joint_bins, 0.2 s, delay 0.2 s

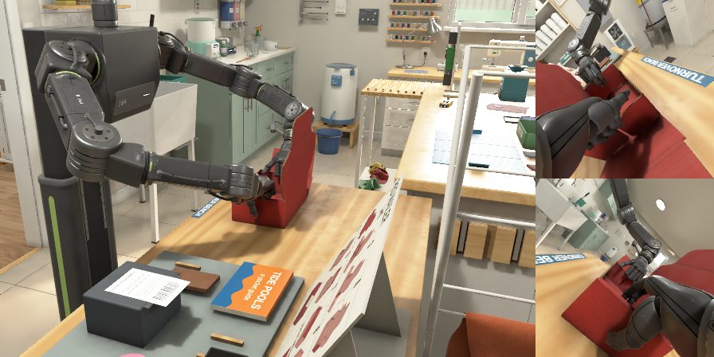R joints 58 43 -79 80 134 -48 -87, 509 -88 48, 4 42 -90, 1 90 43, 48, tips 12 8 104, 20 69 105, 5 69 105, -8 33 49, -18 33 50. L joints 63 41 -78 82 105 -60 -61, 508 120 39, -3 -2 -100, 1 100 -2, 0, tips 54 -80 67, 19 -41 59, 5 -42 62, -10 -39 58, -24 -38 51. Torso joints 759. Base. Camera 879 -1169 535, -29 89 -34, 95 31 2

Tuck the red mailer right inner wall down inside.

140 129 117 134 112 130 148 100 128 129 128 128 127 127 128 127 127 128 128 127 128 128 128 128 128 128 128 128 128 128 0 128 128 128 128 128 128 128 128 128 128 128 128 128 128 128 128 128 128 128
